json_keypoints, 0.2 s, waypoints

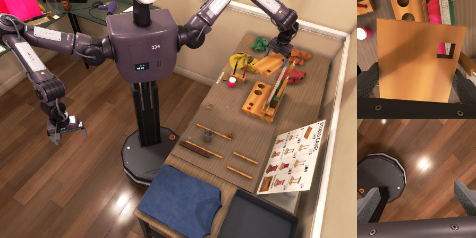R 321 -400 1093, 0 0 -100, 0 -100 0, 110. L 140 702 1140, 1 -1 -100, 91 41 0, 101. Base. Camera 999 -154 2000, -57 21 -80, 30 95 3
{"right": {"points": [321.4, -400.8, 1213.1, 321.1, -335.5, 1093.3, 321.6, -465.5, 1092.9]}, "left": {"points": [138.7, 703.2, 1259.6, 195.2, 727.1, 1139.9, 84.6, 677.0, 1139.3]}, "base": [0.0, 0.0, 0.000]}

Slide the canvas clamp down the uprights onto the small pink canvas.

{"right": {"points": [321.0, -400.0, 1213.7, 320.7, -334.7, 1093.8, 321.2, -464.7, 1093.5]}, "left": {"points": [140.3, 754.8, 1264.6, 185.2, 787.5, 1144.5, 95.9, 720.5, 1144.7]}, "base": [0.0, 0.1, 0.000]}
